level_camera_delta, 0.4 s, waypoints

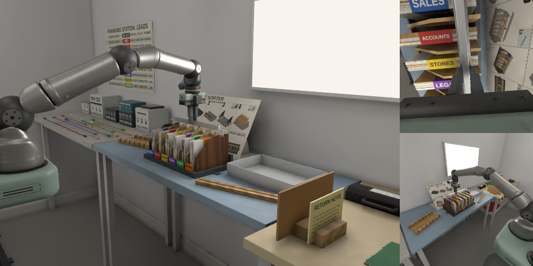R -32 261 1474, 1 100 2, 77 -2 64, 11. Base. Camera 1238, 0 21 98, 100 0 0

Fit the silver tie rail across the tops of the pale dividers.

R500508499500500500489 B500499500
